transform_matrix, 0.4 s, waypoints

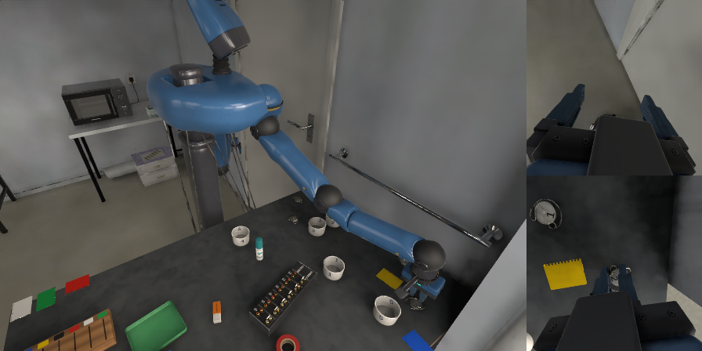R 174 -873 782, 29 -3 -96, 7 -100 5, 17. L 302 482 667, 25 30 -92, 77 -64 0, 94. Base. Camera -480 -992 1534, 48 69 -55, 81 -59 -2
right matrix: 0.956 0.068 0.286 0.174 0.079 -0.997 -0.027 -0.873 0.284 0.048 -0.958 0.782; gripper: 0.017
left matrix: 0.590 0.768 0.248 0.302 0.708 -0.640 0.298 0.482 0.388 0.000 -0.922 0.667; gripper: 0.094
base: 0.000 0.000 0.000

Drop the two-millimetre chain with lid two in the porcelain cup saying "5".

right matrix: 0.907 0.419 0.044 0.188 0.419 -0.908 0.023 -0.865 0.050 -0.002 -0.999 0.784
left matrix: 0.590 0.768 0.248 0.302 0.708 -0.640 0.298 0.482 0.388 -0.001 -0.922 0.666
